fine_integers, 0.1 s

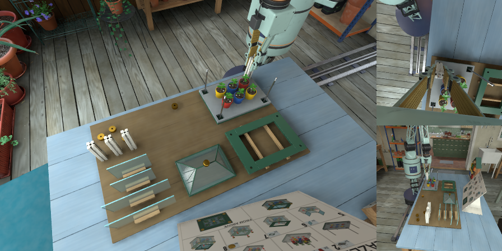R 542 130 119, 0 0 -100, 43 90 0, 23. Base. Camera 1188 348 680, -38 -34 -86, -66 75 -1
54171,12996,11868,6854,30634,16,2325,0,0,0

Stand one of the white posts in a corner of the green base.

54137,13022,11595,6856,30652,-29,1783,7,7,-4
